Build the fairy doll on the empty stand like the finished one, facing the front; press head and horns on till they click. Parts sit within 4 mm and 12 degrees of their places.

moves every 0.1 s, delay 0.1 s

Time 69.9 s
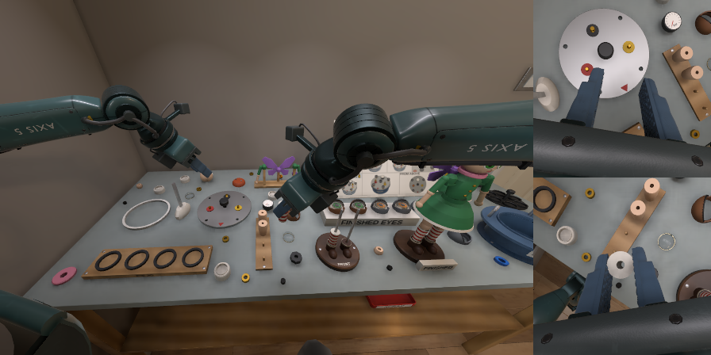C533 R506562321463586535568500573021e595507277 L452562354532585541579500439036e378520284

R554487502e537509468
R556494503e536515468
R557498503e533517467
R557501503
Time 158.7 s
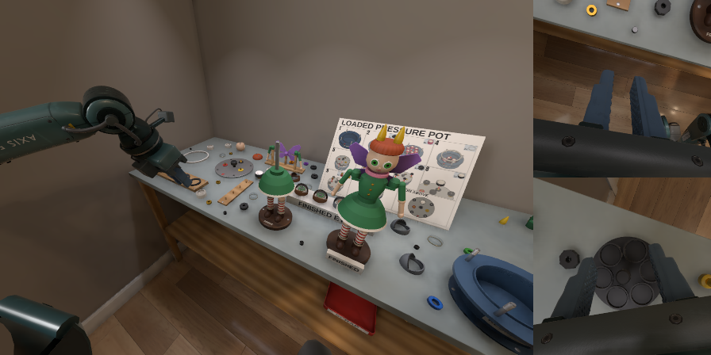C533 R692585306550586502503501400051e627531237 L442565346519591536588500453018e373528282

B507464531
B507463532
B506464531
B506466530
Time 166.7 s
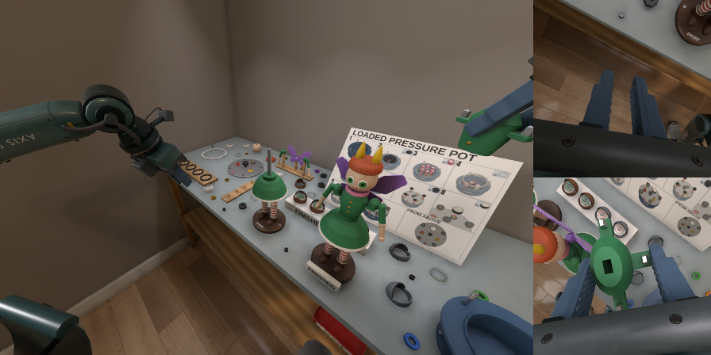C533 R576518314493585552599500512052e622508233 L442564346519591536588500453018e374529281

R500477500e500479500 L500477500e500479500
R500480500e500480500 L500480500e500479500
R500480500e500480499 L500481500e500480500
R500481500e501481499 L500481500e500481500
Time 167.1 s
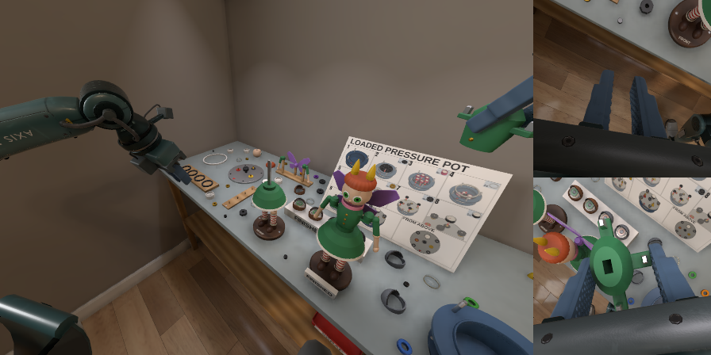C533 R576517314493585552599500512052e622507234 L442563346519591536588500453018e374528281

R500485500e502482499 L500485500e499482500
R500492500e502489498 Le499487499
hold
hold
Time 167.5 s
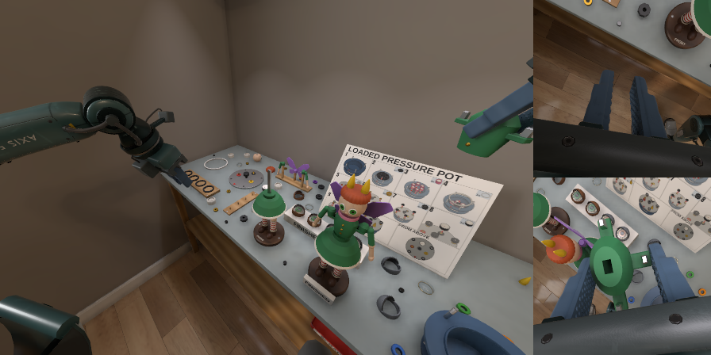C533 R576519314494585552599500512052e622507233 L442565346519591536588500453018e374528281

hold
R500499500
hold
B500502498
B500504496
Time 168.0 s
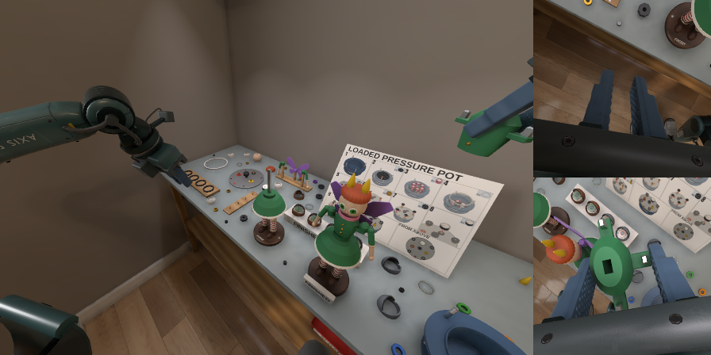C533 R576519314493585552599500512052e622507233 L442565346519591536588500453018e374527281

B499508492
B499511488
B499514485
B499517482
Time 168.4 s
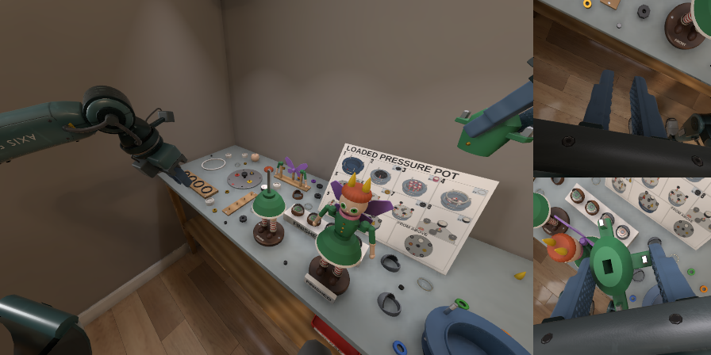C533 R576519314493585552599500512052e623507234 L442565346519591536588500453018e374527280

B499520479
B498523475
B498526472
B498529470
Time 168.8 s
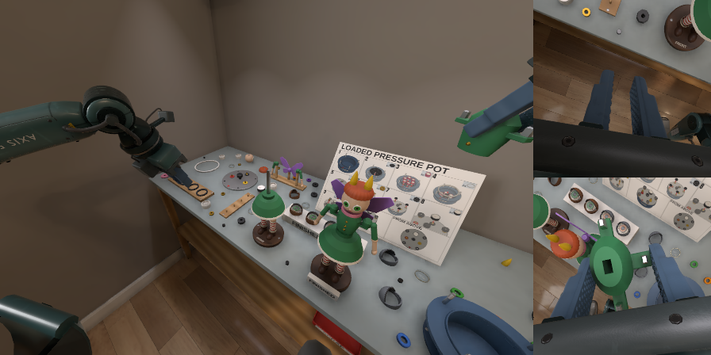C533 R576519314493585552599500512052e623507234 L442565346519591536588500453018e375527279

B499531468
B499533465
B498534463
B498536461
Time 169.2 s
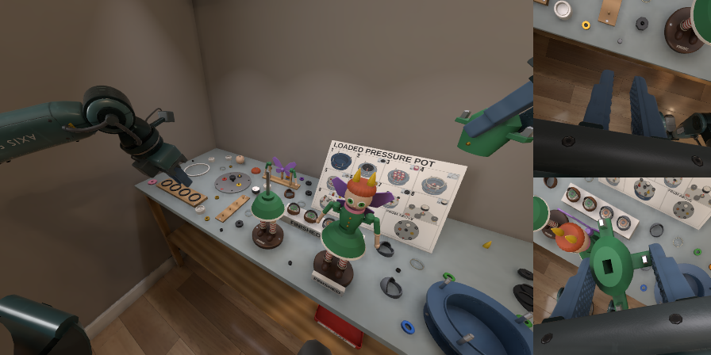C533 R576519314493585552599500512052e624507235 L442565346519591536588500453018e375527279

B498538459
B498539458
B498540458
B498540457
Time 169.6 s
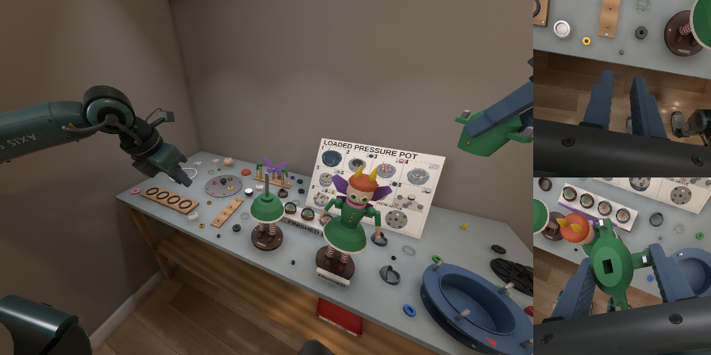C533 R576519314493585552599500512052e624507235 L442565346519591536588500453018e375527278

B498541456
B498541456
B498541457
B498540458
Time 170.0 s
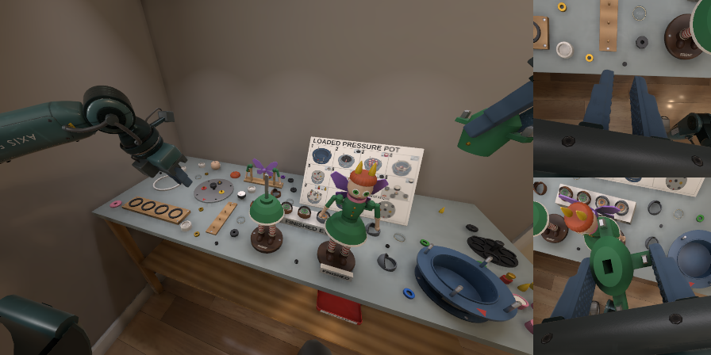C533 R576519314493585552599500512052e624507235 L442565346519591536588500453018e375527278

B499539458
B499538459
B498537460
B498536462
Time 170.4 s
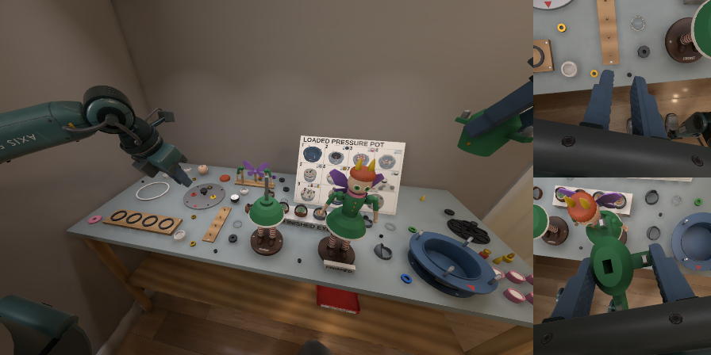C533 R576519314493585552599500512052e624507235 L442565346519591536588500453018e375527279

B498534464
B498532466
B498529468
B499527471
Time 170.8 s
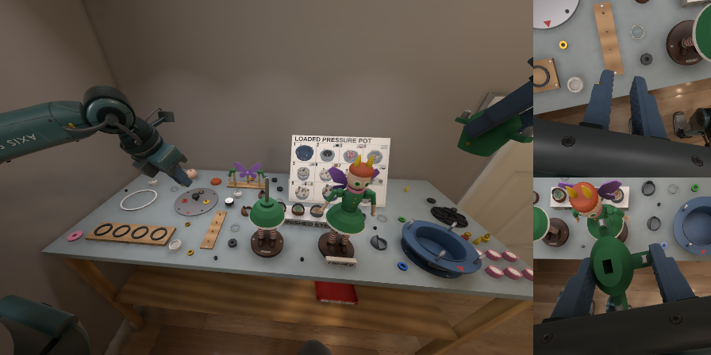C533 R576519314493585552599500512052e624507235 L442565346519591536588500453018e375527279

B499524474
B499522477
B498519480
B499516483
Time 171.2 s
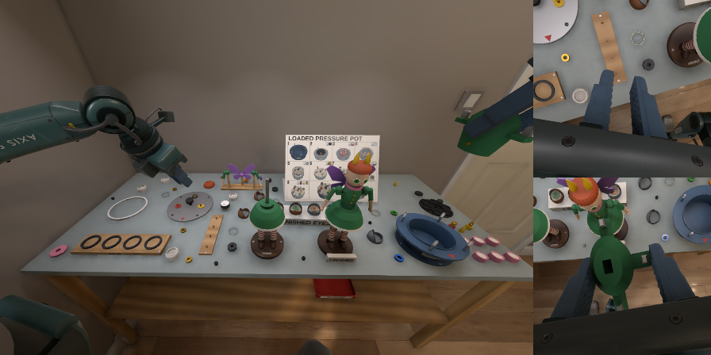C533 R576519314493585552599500512052e623507234 L442565346519591536588500453018e375527280

B499513486
B499509490
B499506494
B500503497
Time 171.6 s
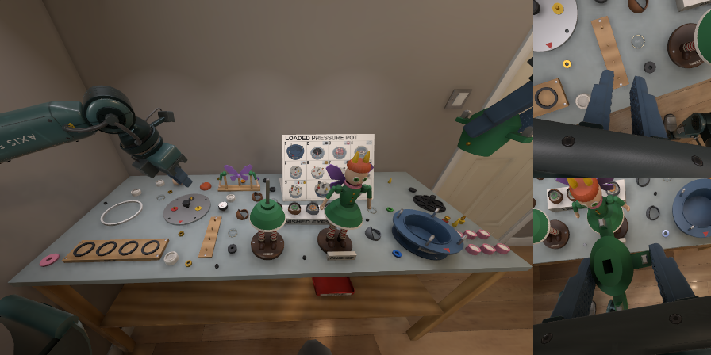C533 R576519314494585552599500512052e623507233 L442565346519591536588500453018e374527280

hold
hold
hold
hold
hold
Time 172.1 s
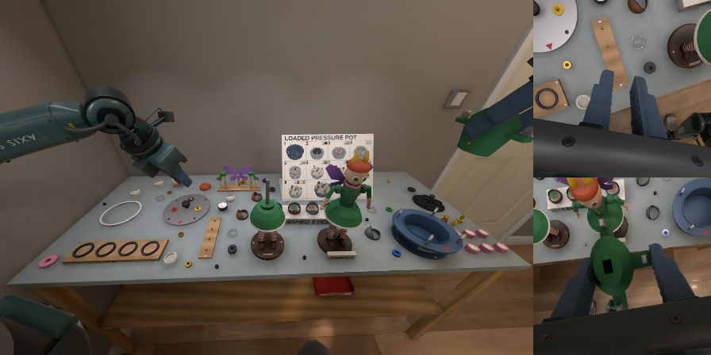C533 R576519314493585552599500512052e622507233 L442565346519591536588500453018e374527281

R491504505500494500500
R481508510500488500500
R473512514500484500500
R469513515500482500500
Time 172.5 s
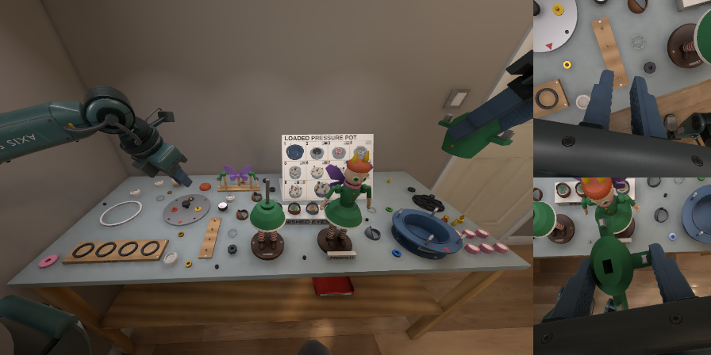C533 R571521317488585551597500523052e622507236 L442565346519591536588500453018e374527281

R468514515500481500500
R468514516500480500500
R468514516500480500500
R468514515500481500500e490500524
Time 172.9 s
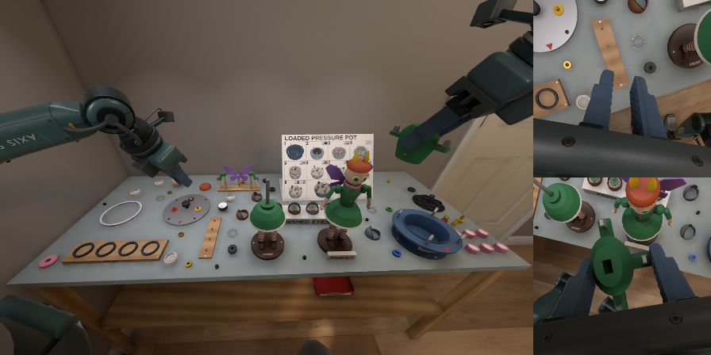C533 R558527323474585545587500549052e619507244 L442565346519591536588500453018e374527281

R468514515500481500500e488499524
R468514515500480500500
R469515515500480500500
R470514515500481500500
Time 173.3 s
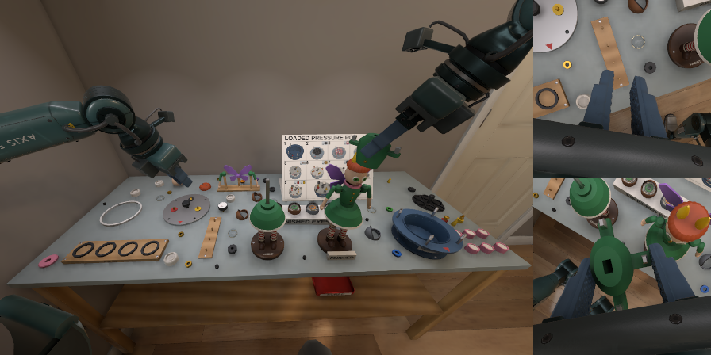C533 R544533329463586536569500572052e614507255 L442565346519591536588500453018e374527281

R469514515500481500500
R469514515500481499500
R469514515500481499500
R470513514500481500500
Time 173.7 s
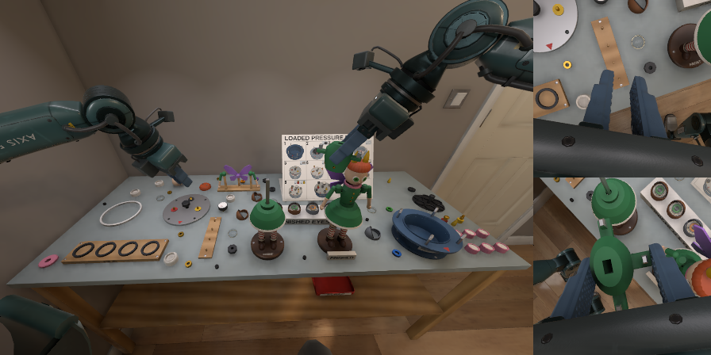C533 R531540336455586524546500589052e607510268 L442565346519591536588500453018e374527281

R470514514500481500500
R470514514500480500500
R470514514500480500500e468508526
R471514514501481500500
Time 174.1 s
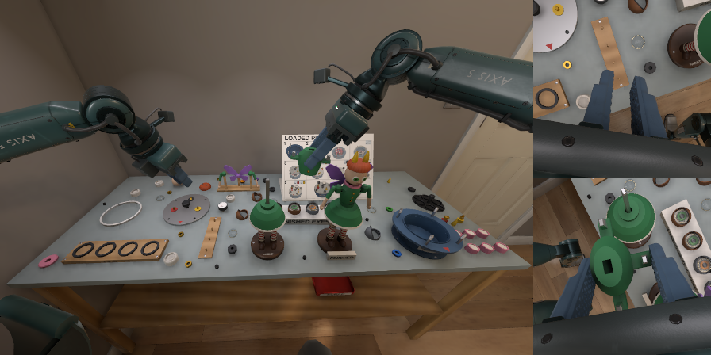C533 R518546341450586509519501598052e596515280 L442565346519591536588500453018e374527281

R474513513501483500500
R478511511500486500500
R487506506500492500500
hold
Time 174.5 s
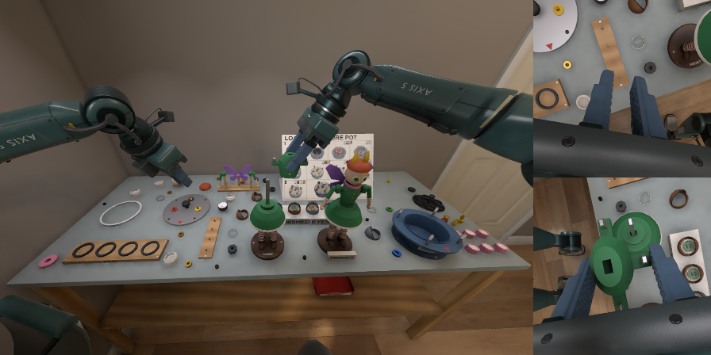C533 R508551346450586497496501600052e582518289 L442565346519591536588500453018e374527280

hold
hold
hold
hold
R493501503
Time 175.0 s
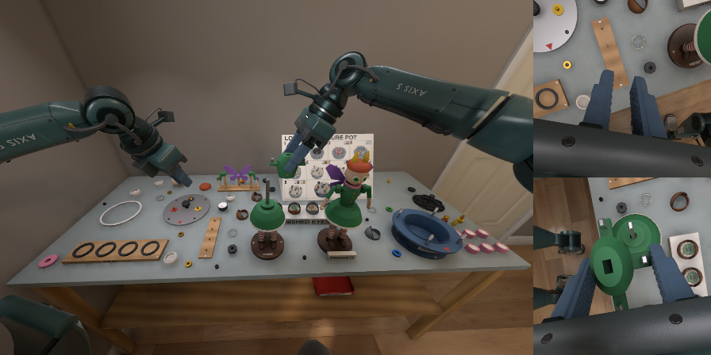C533 R508551346450586498496500600052e581519289 L442565346519591536588500453018e374527281

R485503507501500499500
R476506510
R473508511500499499500
R479510509
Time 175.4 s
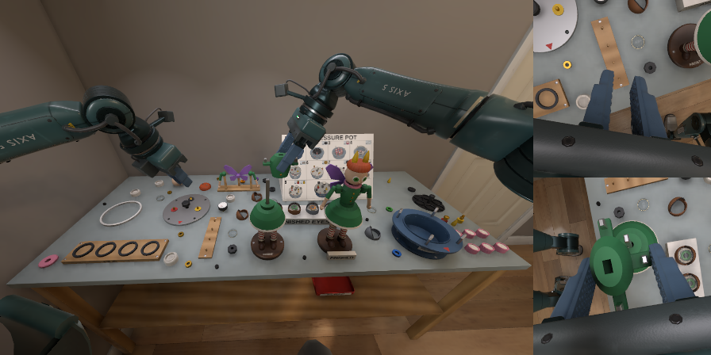C533 R502552349450587498496500600052e575519292 L442565346519591536588500453018e374527281

R488510506
R496506502
hold
R500500500
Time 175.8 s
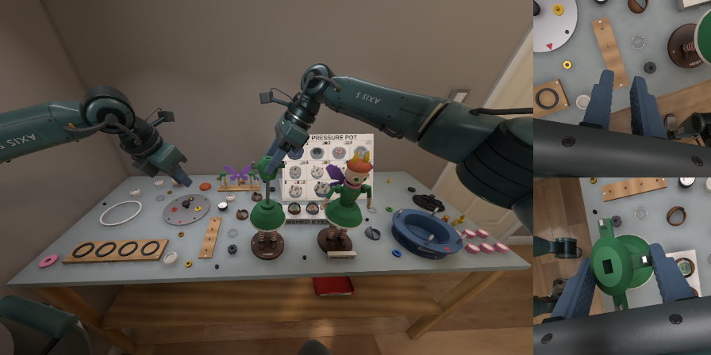C533 R496556351451587497495500600052e568521294 L442565346519591536588500453018e374527281

hold
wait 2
R499502499
R499504500
R500505500
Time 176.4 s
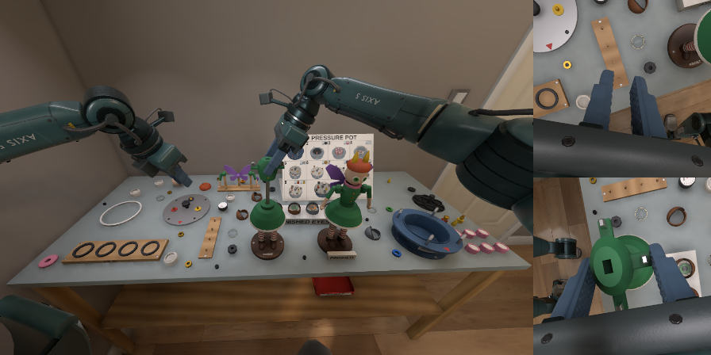C533 R496556351451587497495500600052e568521294 L442565346519591536588500453018e374527281

R501504500
R501504500
R500504500
R500503500
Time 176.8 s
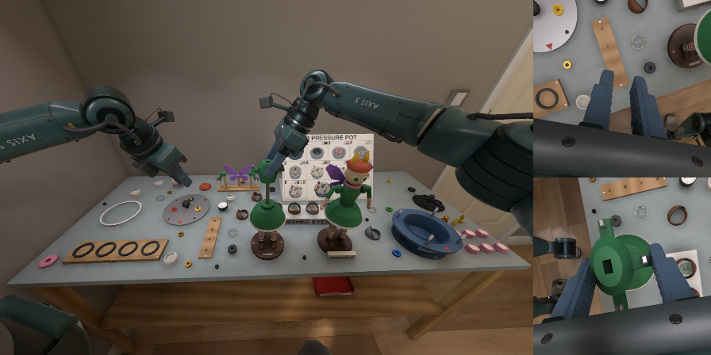C533 R496558351451587497495500600052e569522294 L442565346519591536588500453018e374527281

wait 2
R500500500
hold
R500502500
R500512500
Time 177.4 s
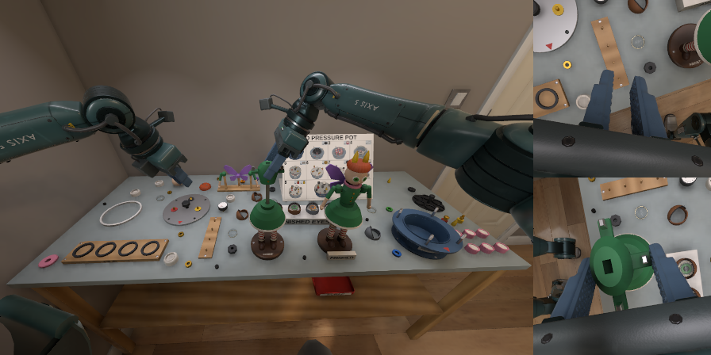C533 R496559351451587497495500600052e569522294 L442565346519591536588500453018e374527281

R500524501500501500500
R500536501
R500540500500501500500
R500533500
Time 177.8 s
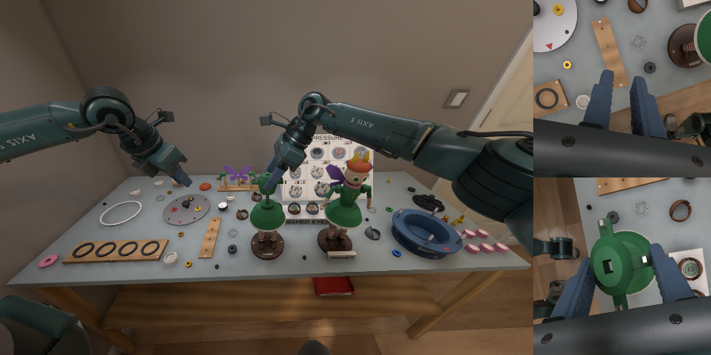C533 R496570351451587498496500600052e571527295 L442565346519591536588500453018e374527281

R500520501
R500509501
hold
hold
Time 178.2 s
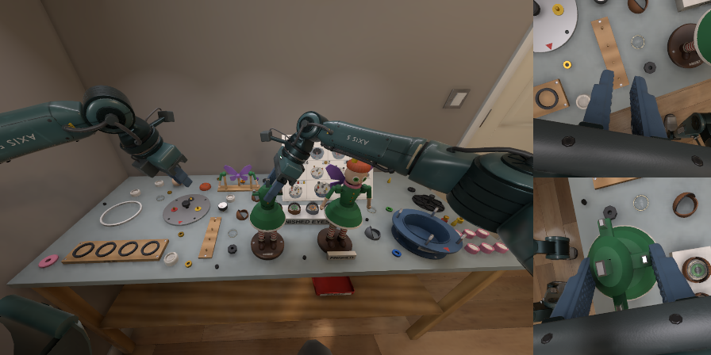C533 R496577351451587498496500600052e572532295 L442565346519591536588500453018e374527281

R500500500500500500500
hold
hold
hold
R500500501500500500513 L500500500500500500511
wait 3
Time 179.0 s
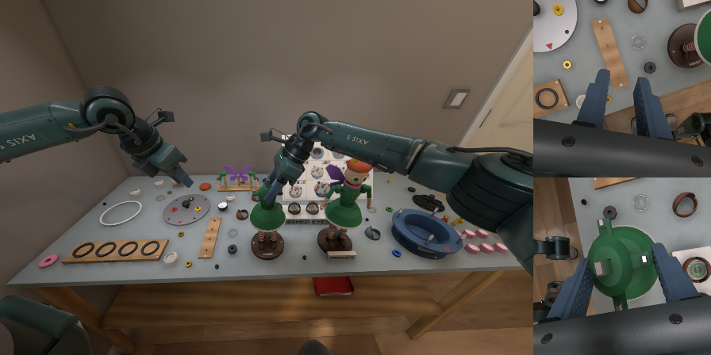C533 R496577351451587498496501600061e572532295 L442565346519591536588500453029e374527281

hold
R503495500 L495505505500502500500
R507489500 L488511511501504499500
R511480500 L478519519501507499500
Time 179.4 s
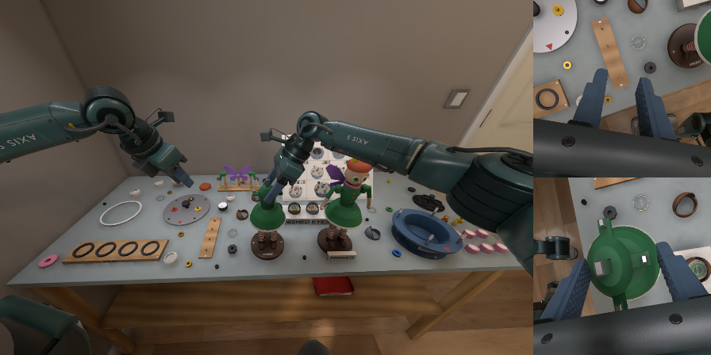C533 R496577351451587498496501600065e572532295 L442565347519591536588500452029e374528280

R514474500 L471526526502510499500
R518471499501503500500 L468529529502512499500
R520471498500508501500 L468530529502512499500
R520473495500513501500 L473524524502510499500
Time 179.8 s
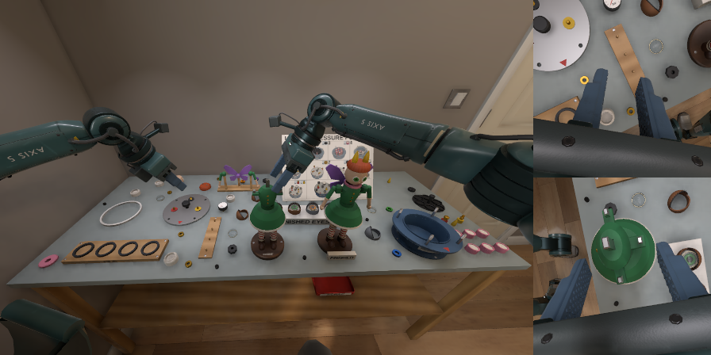C533 R502567351451587499498500600065e576527293 L431575356526590534581500441029e372533278

R518477493500516502500 L479518518502507499500
R518479492500518502500 L488510510502504500500
R519480492500518502500 L496504504
R519480492500518502500
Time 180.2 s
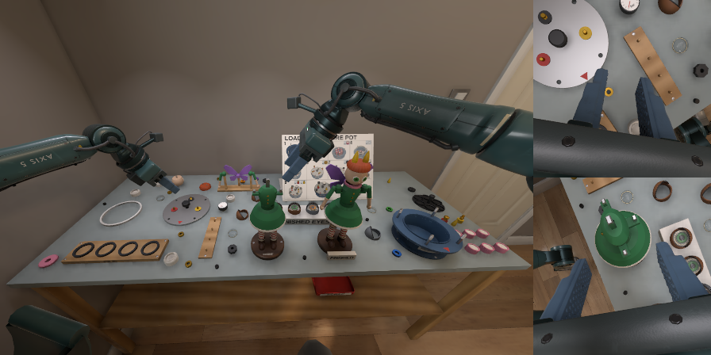C533 R510557349450586510520500598065e587521287 L422583364531589533574500432029e372535278

R519481492500519502500 L500500500500500500500
R519480493500519502500
R519480493501519501500
R519480492501518501500e515481479
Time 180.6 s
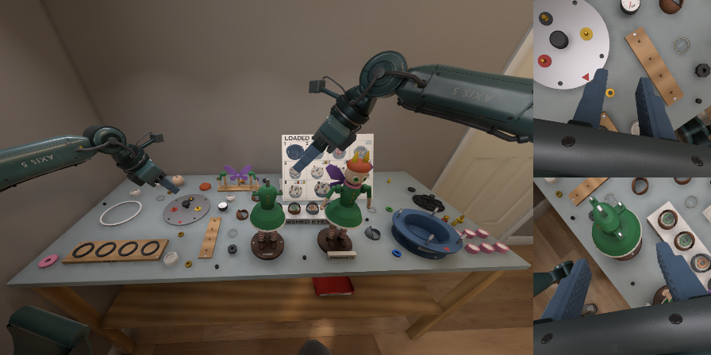C533 R518548346452584524545500589065e597515279 L422584364531589533573500432029e372535278

R519480492501518502500e513481478
R520480492501519502500e512483479
R520481493501519501500
R517484494501515501500
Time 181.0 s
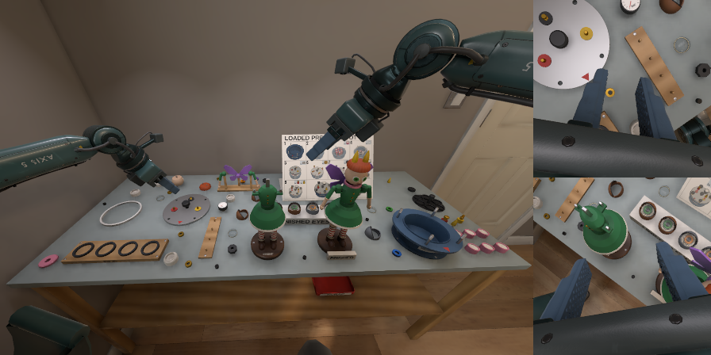C533 R526540343459583538568500573065e603507270 L422584364531589533573500432029e372535278

R512488495500511501500
R507493497500507500500
hold
hold
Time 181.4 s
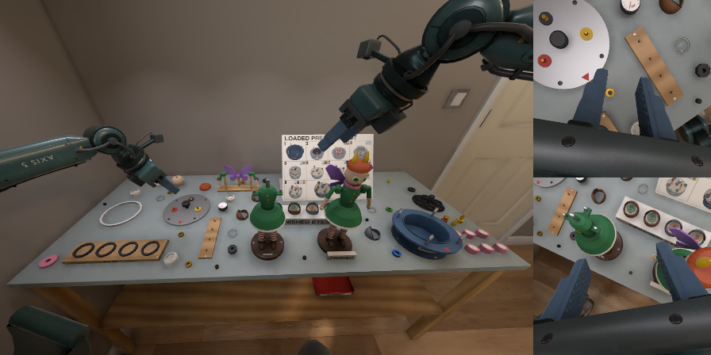C533 R532534341465582546580500560065e605504265 L422584364531589533573500432029e372535278

hold
B500501498
B501505489
B503511475
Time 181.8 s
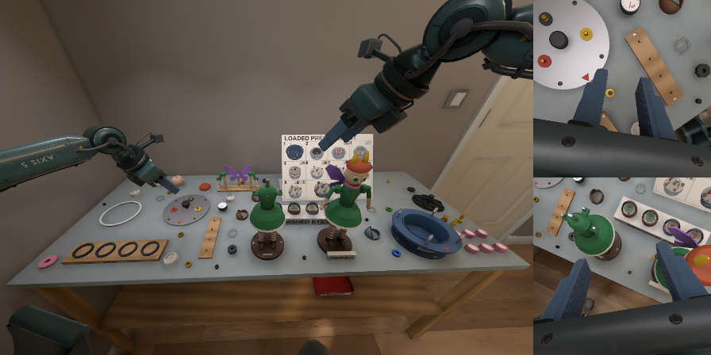C533 R532534341466582546580500560065e605504265 L422584364531589533573500432029e372535278

B505517460
B507522447
B508527437
B509530430
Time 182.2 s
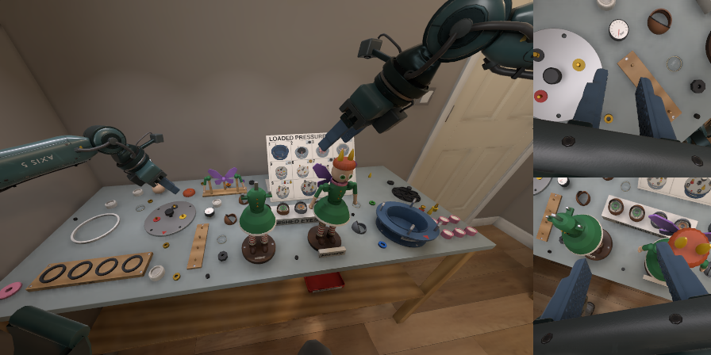C533 R532534341466582546580500560065e605504267 L422584364531589533573500432029e372535275

L500500500 B510532426
B510532425
B510530427
B509528433
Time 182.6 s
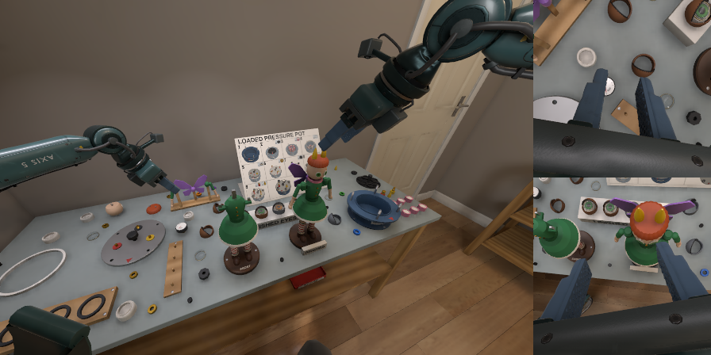C533 R532534341466582546580500560065e606504267 L422584364531589533573500432029e372535274

B508524442
B506519454
B504514467
B502508482
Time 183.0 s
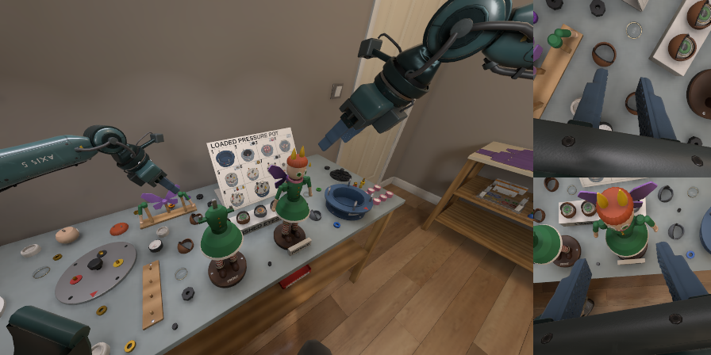C533 R532534341466582546580500560065e605504266 L422584364531589533573500432029e372535277

hold
hold
hold
hold
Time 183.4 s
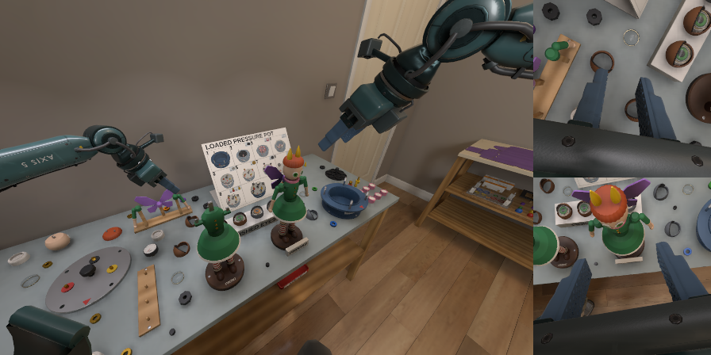C533 R532534341466582546580500560065e605504265 L422584364531589533573500432029e372535279

hold
L487503509501504499500
L473507518501509499500
L462510526501512498500
L459511528502513498500
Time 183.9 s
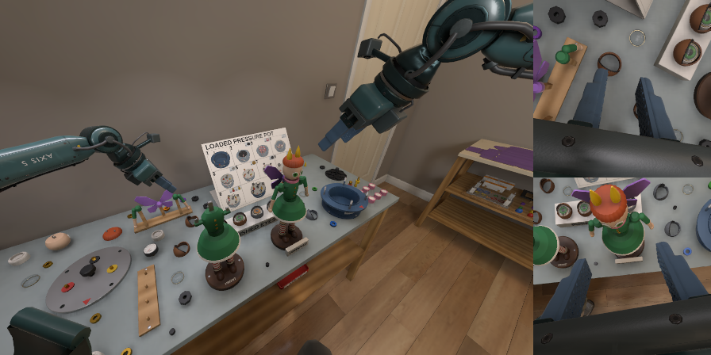C533 R532534341466582546580500560065e605504265 L416585367533589532569500428029e372535280

L463514528502513498500
L471518525502511499500
L487520518502506499500
L500519510501502500500
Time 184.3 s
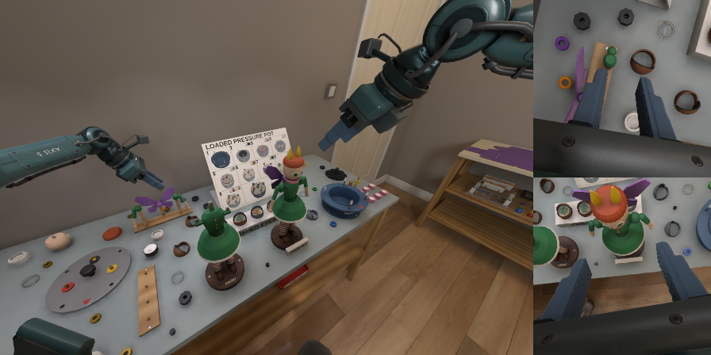C533 R532534341466582546580500560065e605504265 L401591378542587527555499417029e378535289

L504512504
hold
hold
hold
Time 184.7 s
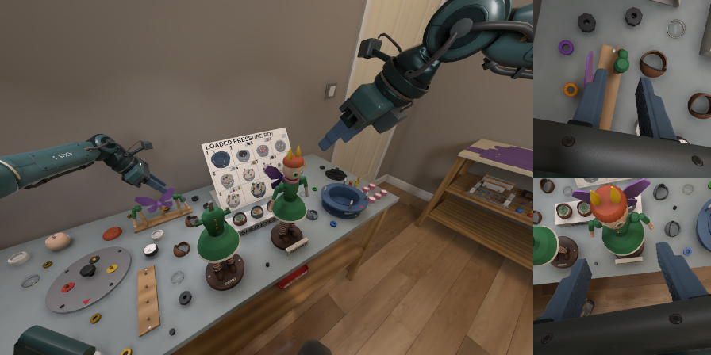C533 R532534341466582546580500560065e605504265 L401596381542586527554500416029e380537292

L503510502
L506520504500501500500
L510526506
L511526507e510506511
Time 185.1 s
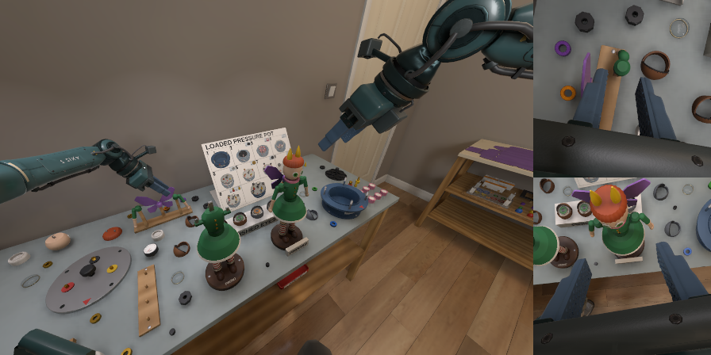C533 R532534341466582546580500560065e605504265 L403601382543587526553500415029e381538294

L511523507e510504511
L508518505
L505510503
hold
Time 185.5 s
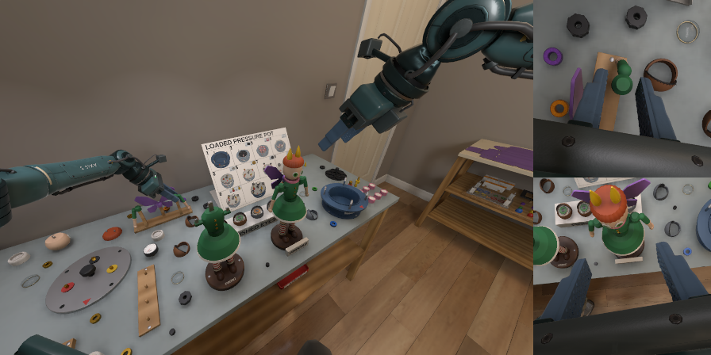C533 R532534341466582546580500560065e605504265 L407610384542587526553500415029e385540298

hold
L500500500
L500500500500500500471
hold
hold
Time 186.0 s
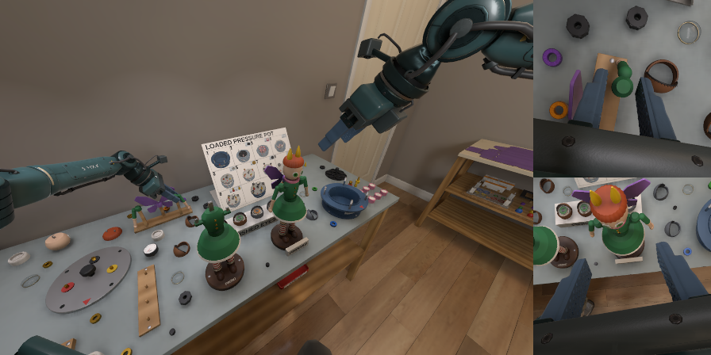C533 R532534341466582546580500560065e605504265 L407610385543586527553500415029e385541298

hold
L500499500
L499491500
L500481499500501501500
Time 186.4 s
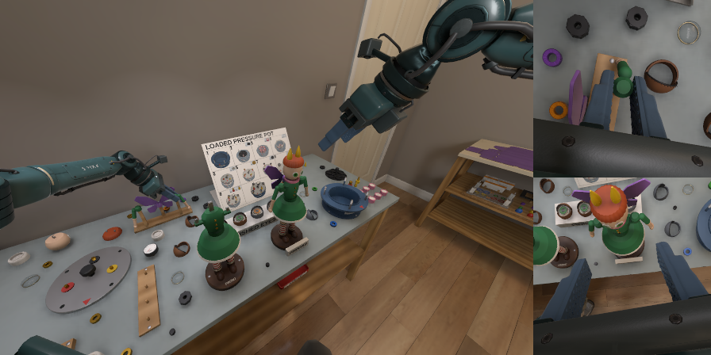C533 R532534341466582546580500560065e605504265 L407610385543586527553500415017e385541298

L509473494499504501500
L522470488499508502500
L535472482499512503500
L543475478498515504500
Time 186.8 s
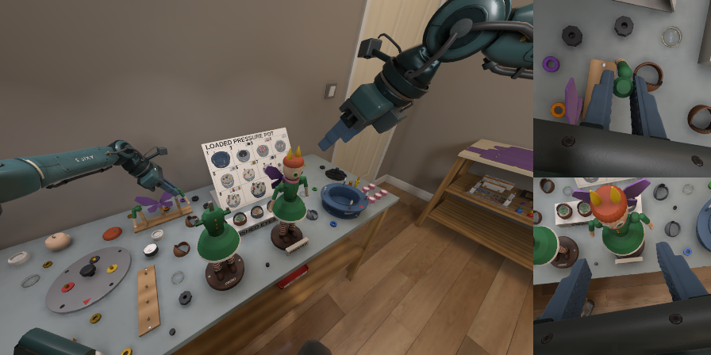C533 R532534341466582546580500560065e605504265 L411600382543587524548500412017e383537296

L546476475498515503500
L546475474499513501500
L544474473500510499500e498489496
L542473472500507498500e496488492
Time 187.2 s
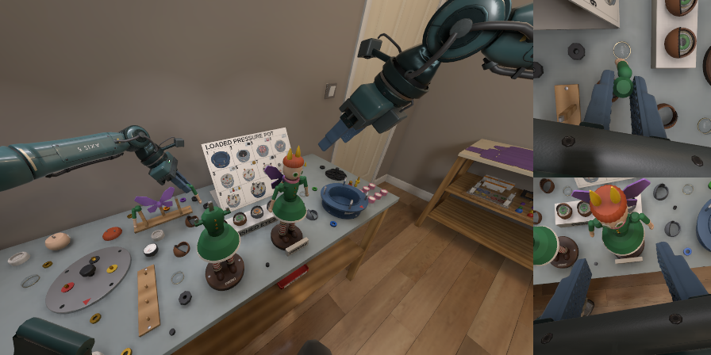C533 R532535341466582546580500560065e605504265 L430590373542590513529500404017e383532295

L541472470501502495500
L540471469501498493500
L539471468501496492500
L539473468501494493500
